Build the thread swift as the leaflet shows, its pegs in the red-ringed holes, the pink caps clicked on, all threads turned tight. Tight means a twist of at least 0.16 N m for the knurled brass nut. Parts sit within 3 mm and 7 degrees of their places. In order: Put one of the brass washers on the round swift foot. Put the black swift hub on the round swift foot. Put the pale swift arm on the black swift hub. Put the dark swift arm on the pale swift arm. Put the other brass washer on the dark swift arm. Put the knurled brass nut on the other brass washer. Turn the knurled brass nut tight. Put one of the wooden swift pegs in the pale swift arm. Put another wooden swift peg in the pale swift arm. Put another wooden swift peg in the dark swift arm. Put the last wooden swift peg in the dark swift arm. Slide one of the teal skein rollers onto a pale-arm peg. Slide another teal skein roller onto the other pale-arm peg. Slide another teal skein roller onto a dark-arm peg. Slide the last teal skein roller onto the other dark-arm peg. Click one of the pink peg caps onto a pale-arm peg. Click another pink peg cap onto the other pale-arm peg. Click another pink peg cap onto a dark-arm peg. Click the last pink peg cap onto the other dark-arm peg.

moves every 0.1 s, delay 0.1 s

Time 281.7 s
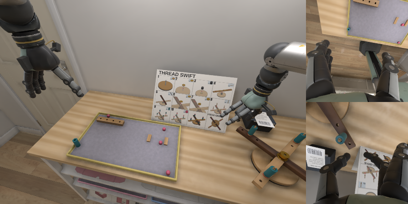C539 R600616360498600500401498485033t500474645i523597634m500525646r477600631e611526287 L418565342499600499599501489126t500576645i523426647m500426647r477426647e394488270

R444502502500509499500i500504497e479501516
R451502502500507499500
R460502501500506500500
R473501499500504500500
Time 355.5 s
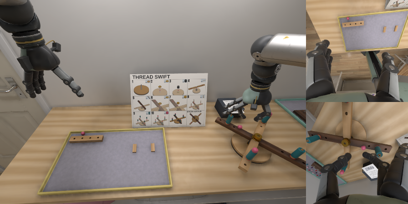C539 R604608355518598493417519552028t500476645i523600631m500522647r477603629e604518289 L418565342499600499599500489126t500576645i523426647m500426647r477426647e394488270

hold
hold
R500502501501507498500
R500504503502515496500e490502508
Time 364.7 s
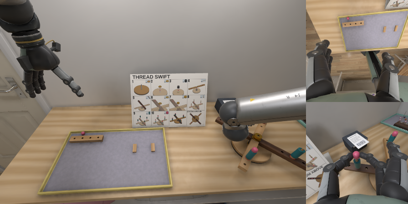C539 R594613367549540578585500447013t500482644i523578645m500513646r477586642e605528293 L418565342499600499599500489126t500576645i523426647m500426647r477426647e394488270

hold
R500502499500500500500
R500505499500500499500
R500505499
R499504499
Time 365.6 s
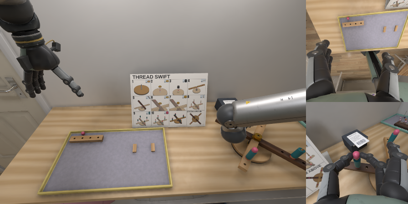C539 R593615368549539578585499447013t500482644i523578645m500513646r477586642e604530295 L418565342499600499599500489126t500576645i523426647m500426647r477426647e394488270

R500502499500500499500
R500504499
R500506499
hold
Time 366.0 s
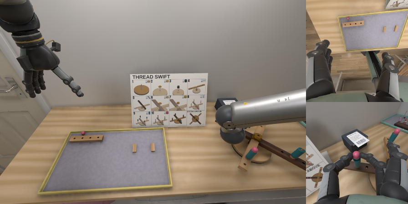C539 R593617368550539578585498447013t500482644i523578645m500513646r477586642e603531295 L418565342499600499599500489126t500576645i523426647m500426647r477426647e394488270

R500501498
hold
hold
R500497499
R500494499
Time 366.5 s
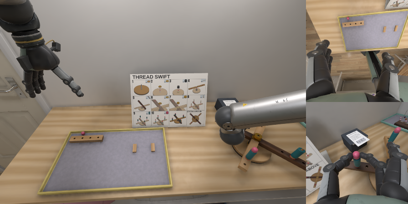C539 R593618368549539578585498447013t500482644i523578645m500513646r477586642e603532296 L418565342499600499599500489126t500576645i523426647m500426647r477426647e394488270

R500493498
R500495498
R500497499
hold
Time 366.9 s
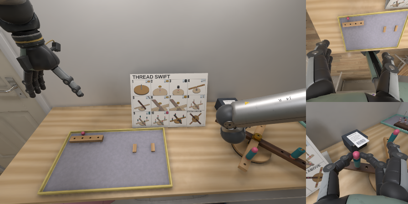C539 R593616368549539578585498447013t500482644i523578645m500513646r477586642e604530295 L418565342499600499599500489126t500576645i523426647m500426647r477426647e394488270

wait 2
R500500499501500500500
R500502499
R500504498
R500504498
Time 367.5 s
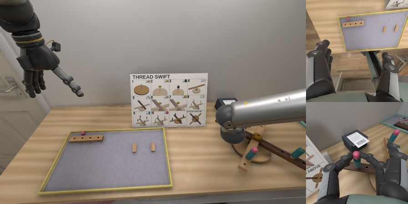C539 R593616368549539578585498447013t500482644i523578645m500513646r477586642e603531295 L418565342499600499599500489126t500576645i523426647m500426647r477426647e394488270

R500503499
Rt500511496m500486495r500501499
R500500498
hold
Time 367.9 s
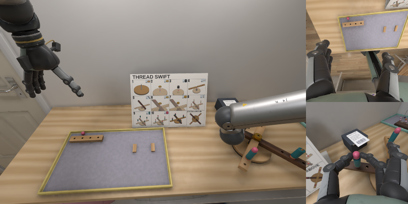C539 R593618368550539578585498447013t500483644i523578645m500513646r477586642e603532296 L418565342499600499599500489126t500576645i523426647m500426647r477426647e394488270

Rt500510496m500485494r500498501
R500499499r500496502
R500497499
R500494499
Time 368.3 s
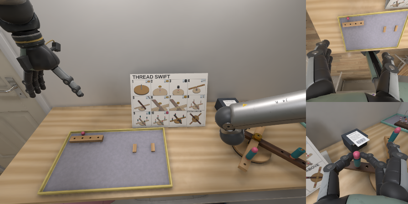C539 R593618368549539578585498447013t500483644i523578645m500514647r477585642e603532296 L418565342499600499599500489126t500576645i523426647m500426647r477426647e394488270

R500494499r500497501
R500495498
Rr500497501
R500498499r500497501
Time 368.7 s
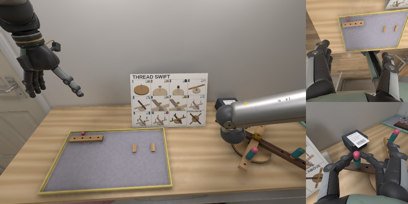C539 R593616368549539578585498447013t500483644i523578645m500514647r477581644e604531295 L418565342499600499599500489126t500576645i523426647m500426647r477426647e394488270

hold
hold
R499500498
R499501497501500499500
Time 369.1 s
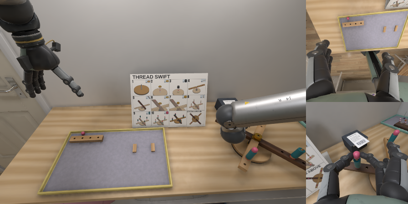C539 R593615368549539578585498447013t500483644i523578645m500514647r477578645e604530295 L418565342499600499599500489126t500576645i523426647m500426647r477426647e394488270

R499503498
R500504499
R500504499
R500503498
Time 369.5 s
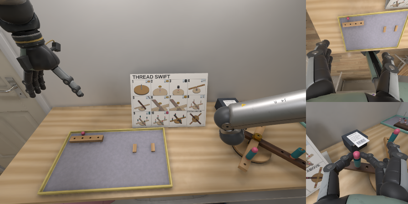C539 R593617368550538578585498447013t500483644i523578645m500514647r477578645e603532296 L418565342499600499599500489126t500576645i523426647m500426647r477426647e394488270

hold
hold
hold
R500500499t500505498m500492497
Rt500499500m500499500
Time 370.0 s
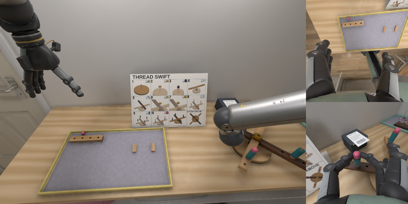C539 R593618367550538578585498447013t500483644i523578645m500514647r477578645e602533297 L418565342499600499599500489126t500576645i523426647m500426647r477426647e394488270

Rm500501500
hold
Rt500499500m500501500
hold
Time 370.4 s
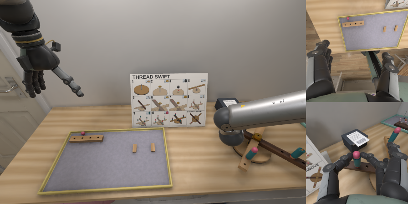C539 R593618368550538578585498447016t500482644i523578645m500516647r477578645e602533297 L418565342499600499599500489126t500576645i523426647m500426647r477426647e394488270

Rt500495500i500502499m500505500r500502499
Rt500493500i500513493m500507499r500512494
Rt500494500i500516491m500506499r500517491
Rt500497500i500519488
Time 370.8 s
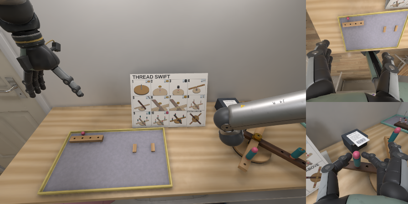C539 R593618368550538578585498447025t500477644i523584642m500520647r477584642e602533297 L418565342499600499599500489126t500576645i523426647m500426647r477426647e394488270

Rt500500501m500501500r500512491
Rt500501500i500509493
hold
Ri500503497r500503497
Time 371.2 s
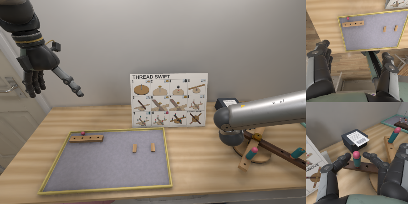C539 R593618368550538578585498447029t500476645i523600632m500522646r477596635e602533297 L418565342499600499599500489126t500576645i523426647m500426647r477426647e394488270

Rr500504497
hold
R500493499499500501500i500503497
R499482499r500504496
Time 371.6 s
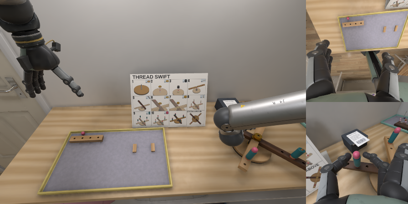C539 R593618367550538578585498447028t500476645i523599632m500522646r477598633e602533296 L418565342499600499599500489126t500576645i523426647m500426647r477426647e394488270

R500478498496501503500r500504496
R501485498492501506500
R501490500489500508500
R501493500486500511500e526498477
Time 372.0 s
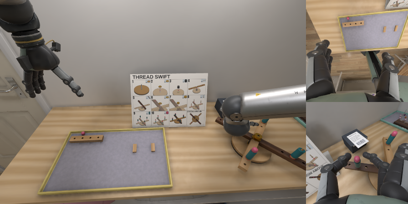C539 R593611368548548574584499446028t500476645i523600632m500522646r477598633e607526291 L418565342500600499599500489126t500576645i523426647m500426647r477426647e394488270

R501493501484501512500e523502480
R502493501483501512500e514499486
R501493501483500512500e507495490
R500493501483500512500
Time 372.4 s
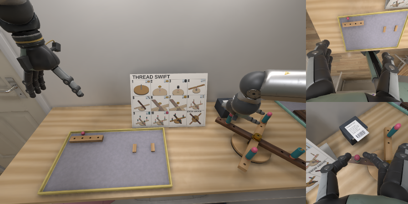C539 R593609368538571559584500445028t500476645i523600632m500522646r477598633e615525282 L418565342499600499599501489126t500576645i523426647m500426647r477426647e394488270

R500493501483501512500
R501493500483501512500
R502494500483501512500e490495508
R502494501483502512500e485494512
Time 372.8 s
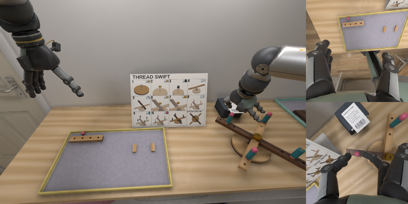C539 R594607368524590537583501445028t500476645i523600632m500522646r477598633e616523281 L418565342499600499599500489126t500576645i523426647m500426647r477426647e394488270

R501494501483502512500e481497516
R500495501484501511500
R501495501486501510500
R501495500488501508500
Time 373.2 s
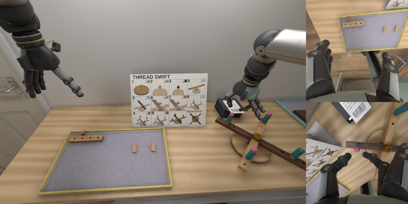C539 R594605369508599513582501442028t500476645i523600632m500522646r477598633e608521287 L418565342499600499599501489126t500576645i523426647m500426647r477426647e394488270

R500497500491500506500e474500518
R500498500494500504500
R500497499497500502500
hold
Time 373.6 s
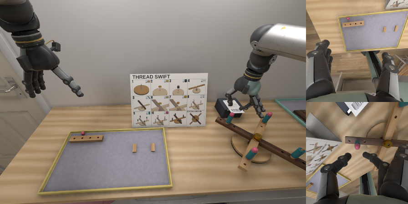C539 R594603369500600501581500442028t500476645i523600632m500522646r477598633e599521294 L418565342499600499599500489126t500576645i523426647m500426647r477426647e394488270

R501499498
hold
hold
R501506499
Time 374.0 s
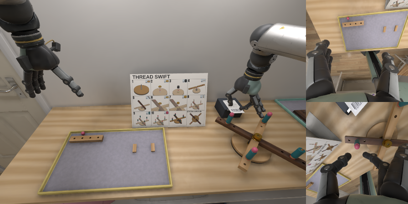C539 R594603369500600500581500442028t500476645i523600632m500522646r477598633e598521294 L418565342499600499599500489126t500576645i523426647m500426647r477426647e394488270

R502512500
R502512499
R501508499
R500504498
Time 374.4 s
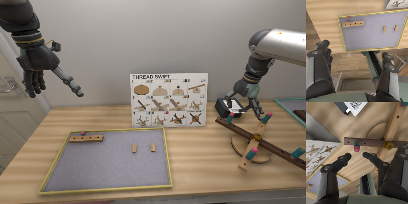C539 R595608369500600500581500442028t500476645i523600632m500522646r477598633e599523295 L418565342499600499599500489126t500576645i523426647m500426647r477426647e394488270

hold
hold
hold
R501507499500501500500
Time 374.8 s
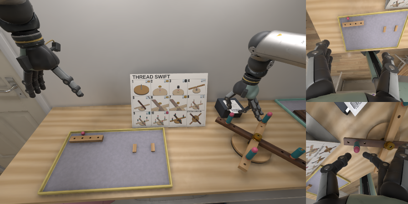C539 R595609369500600500581500442028t500476645i523600632m500522646r477598633e600524295 L418565342499600499599500489126t500576645i523426647m500426647r477426647e394488270

R502515500
R501515500
R500511499
hold
